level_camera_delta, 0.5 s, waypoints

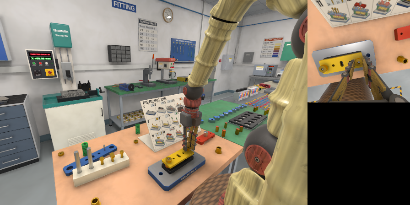R 174 403 587, 1 100 0, 88 0 47, 26. Base. Camera 496, 0 29 96, 100 -1 0

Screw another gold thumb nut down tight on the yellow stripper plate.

R499500500500508500510 B500500500
